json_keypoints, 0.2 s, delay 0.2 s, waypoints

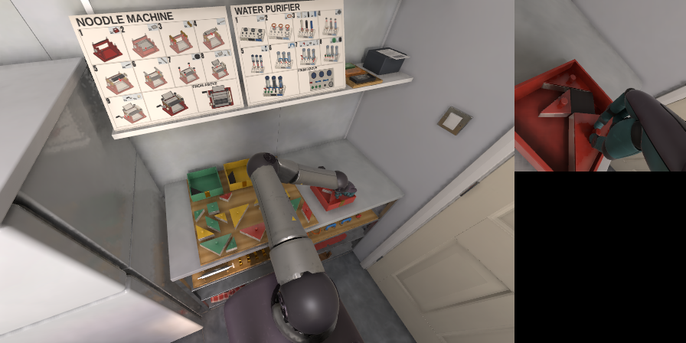R 426 -456 884, -2 -2 -100, 25 -97 2, 1, tips 15 35 124, 16 58 126, 6 44 69, -10 41 61, -21 40 55. Base. Camera 18 125 1697, 63 -23 -74, -34 -94 0
{"arm": {"points": [427.6, -453.7, 1004.1, 423.1, -446.3, 884.0, 428.4, -466.4, 884.4], "thumb": [15.4, 35.3, 124.3], "index": [16.0, 58.0, 125.9], "middle": [5.9, 44.2, 69.2], "ring": [-10.0, 41.3, 60.7], "little": [-21.3, 40.1, 55.2]}, "base": [0.0, 0.0, 0.000]}

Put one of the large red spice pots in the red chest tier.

{"arm": {"points": [426.9, -454.4, 990.2, 423.2, -446.7, 870.0, 428.3, -466.0, 870.3], "thumb": [15.3, 39.7, 123.4], "index": [16.3, 53.6, 124.3], "middle": [5.8, 44.1, 69.0], "ring": [-10.1, 40.6, 60.9], "little": [-21.0, 40.2, 55.3]}, "base": [0.5, 0.3, 0.000]}
